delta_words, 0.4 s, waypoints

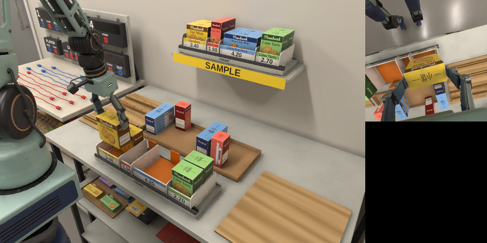R -241 479 793, 10 99 14, -80 -1 60, 104. Base. Camera 665, 0 52 85, 100 1 0

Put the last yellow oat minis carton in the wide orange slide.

R left 1 down 54 tipaway 0 close 1 B500500500
